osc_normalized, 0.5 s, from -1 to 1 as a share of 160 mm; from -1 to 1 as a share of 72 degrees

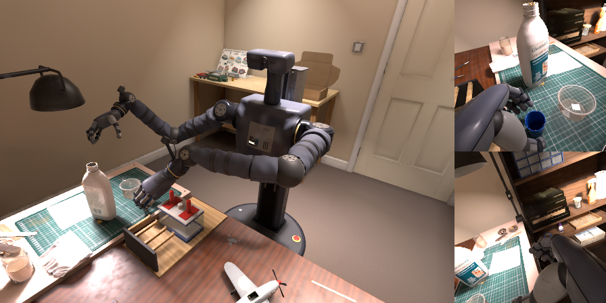R 555 -467 164, 42 70 -57, 86 -51 0, 82, tips 15 -2 124, 21 95 125, 4 96 125, -13 96 121, -27 93 108. L 596 -164 46, -5 -50 -87, -100 9 1, 56, tips 15 -11 124, 21 -82 126, 4 -82 125, -12 -83 121, -28 -85 109. Base. Camera 995 459 593, -72 -52 -47, -60 80 4

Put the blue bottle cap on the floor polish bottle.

[0.000, 0.000, 0.000, 0.000, 0.000, 0.000, -0.72, 0.000, 0.000, 0.000, 0.000, 0.000, 0.000, 0.000, 0.000, 0.000, 0.000, 0.000, 0.000, 0.000, 0.000, 0.000, -0.002, -0.016, -0.032, 0.000, 0.000, 0.000, -0.17, 0.000, 0.000, 0.000, 0.000, 0.000, 0.000, 0.000, 0.000, 0.000, 0.000, 0.000, 0.000, 0.000, 0.000, 0.000, 0.000, 0.000, 0.000]
